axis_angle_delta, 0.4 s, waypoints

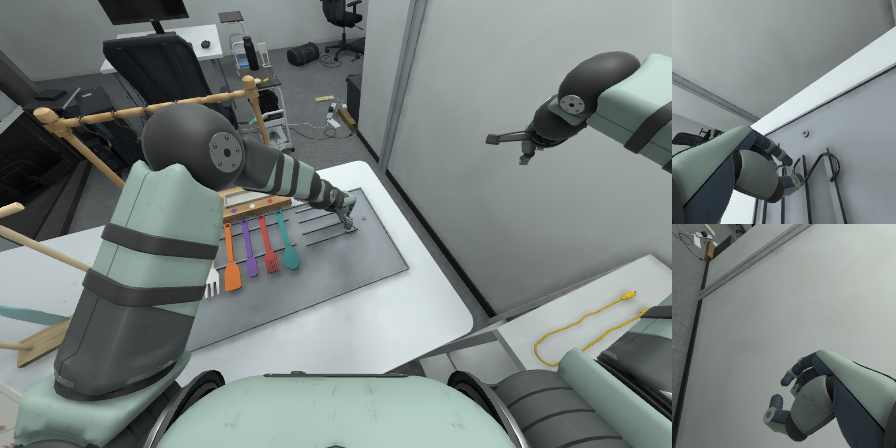R 562 -446 272, 2 -32 -95, 87 -46 17, 7, tips 15 25 90, 15 53 92, 6 36 62, -8 34 56. L 547 -30 59, 1 1 -100, -80 60 0, 6, tips 13 -26 104, 13 -53 105, 5 -37 62, -8 -34 55. Base. Head 0 55. Camera 127 -2 617, 57 0 -82, 0 -100 0

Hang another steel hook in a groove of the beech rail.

right position: 0.0 0.0 0.0; rotation: -0.98 0.16 0.09 0.1; gripper: 0.7; thumb: 0.0 0.0 0.0; index: 0.0 0.1 0.0; middle: 0.0 0.1 -0.1; ring: 0.0 0.0 0.0
left position: -0.2 -0.2 -4.4; rotation: -0.41 0.73 0.55 0.9; gripper: 0.3; thumb: 0.0 -0.1 0.0; index: 0.0 0.1 0.0; middle: 0.0 0.0 0.0; ring: 0.0 0.0 0.1
base: 0.0 0.0 0.0
